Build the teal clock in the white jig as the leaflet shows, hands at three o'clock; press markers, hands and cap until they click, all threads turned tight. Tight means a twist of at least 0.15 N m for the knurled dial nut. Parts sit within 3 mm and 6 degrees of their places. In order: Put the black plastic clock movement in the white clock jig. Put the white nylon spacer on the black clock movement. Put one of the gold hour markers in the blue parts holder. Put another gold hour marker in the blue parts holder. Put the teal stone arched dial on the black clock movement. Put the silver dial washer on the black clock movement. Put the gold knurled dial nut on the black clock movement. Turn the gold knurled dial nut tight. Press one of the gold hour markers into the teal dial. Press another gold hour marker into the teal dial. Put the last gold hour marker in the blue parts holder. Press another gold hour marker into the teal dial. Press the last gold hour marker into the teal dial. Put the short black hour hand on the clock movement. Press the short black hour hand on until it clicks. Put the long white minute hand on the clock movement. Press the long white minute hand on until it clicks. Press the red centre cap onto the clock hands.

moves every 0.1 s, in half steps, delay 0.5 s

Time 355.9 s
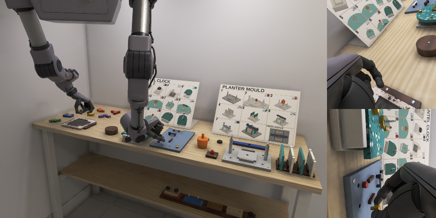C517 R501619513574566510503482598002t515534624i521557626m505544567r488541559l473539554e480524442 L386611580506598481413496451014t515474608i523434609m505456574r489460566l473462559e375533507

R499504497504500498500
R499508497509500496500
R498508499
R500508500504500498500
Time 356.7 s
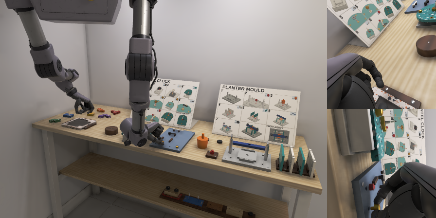C517 R500622513574566514503476597002t515534624i521557626m505544567r488541559l473539554e481526445 L386611580505598481413496451014t515474608i523434609m505456574r489460566l473462559e375533507

Rt504507499i499492498
Rt504508498i499491497m500500499r500501500
Rt503506499i499493498m500500499l500500499
Rt501502499i500498499r500500499l500500499
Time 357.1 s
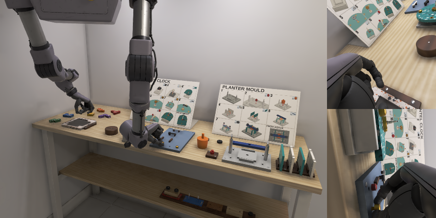C517 R500623513574566515503475597002t514534624i521557626m505544567r488541559l473539554e481526446 L386611580506598481413496451014t515474608i523434609m505456574r489460566l473462559e375533507

Rt500499500i500501500m500500501r500499500l500500501
Rl500500501
Rt500498500i500501500
hold
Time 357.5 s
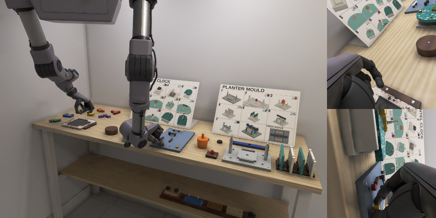C517 R500623513574566515503475597001t514534625i521557626m505544567r488542559l473539554e481526446 L386611580506598481413496451014t515474608i523434609m505456574r489460566l473462559e375533507

Rt501495500i500503499
Rt501491500i501507499m500500502r500500502l500499501
Rt502490500i501506499m500499504r500499504l500499503
Rt502490501m500499505r500499505l500499504
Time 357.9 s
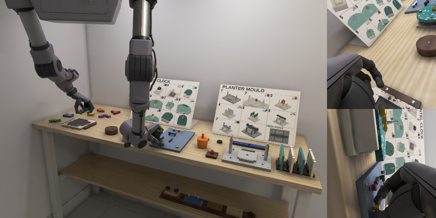C517 R500623513574566515503475597003t514534624i522559626m505544568r488541559l473539554e481526447 L386611580506598481413496451014t515474608i523434609m505456574r489460566l473462559e375533507

Rt503492501i500501500r500500504
Rt503492502i500499501m500500503l500500502
Rr500500502
Rt504493502i500499500r500500501
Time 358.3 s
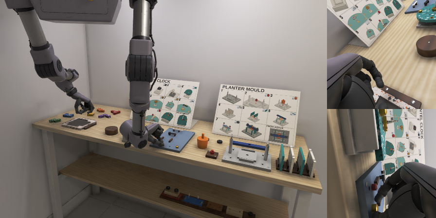C517 R500623513574566515503475597010t513530623i522565625m505544569r489540561l473538556e481526447 L386611580506598481413496451014t515474608i523434609m505456574r489460566l473462559e375533507

Rt504493502
R500502496
R500494496
R500482496t504492501
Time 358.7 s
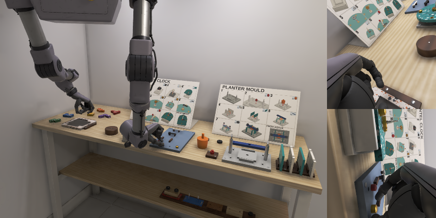C517 R500623513574566515503474597012t514528624i522565626m505543574r489540566l473538559e481526446 L386611580506598481413496451014t515474608i523434609m505456574r489460566l473462559e375533507

R499474497
R500472500t499503499
R500482500t497507499
hold
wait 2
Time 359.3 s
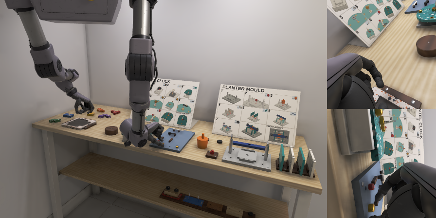C517 R500620513574566515503475597018t518521625i522565625m505543574r489540566l473538559e481524443 L386611580506598481413496451014t515474608i523434609m505456574r489460566l473462559e375533507

Rt500501500
B499499496
B498498489
B497496481
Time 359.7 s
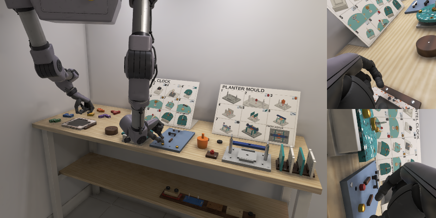C517 R500617513574566515503475597013t515527624i522565625m505543574r489540566l473538559e481523441 L386611580506598481413496451014t515474608i523434609m505456574r489460566l473462559e375533507

B496495473
B495494465
B494493458
B492491451
